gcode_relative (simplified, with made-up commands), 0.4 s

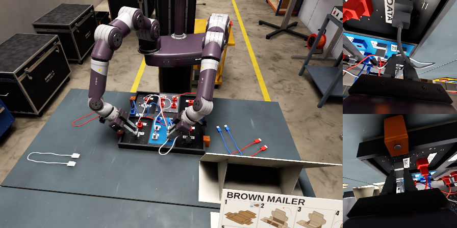R 457 -316 70, 18 62 -76, -96 27 0, 23. L 519 -147 92, -16 -54 -82, 96 -27 -1, 23. Base. Camera 1162 -256 837, -71 12 -69, 17 99 0

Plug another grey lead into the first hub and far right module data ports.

T1 G91 G1 X0.0 Y0.0 Z0.0 A0.0 B0.0 C0.0 S0.4
T2 G91 G1 X1.6 Y5.5 Z0.5 A0.0 B0.0 C0.0 S13.1
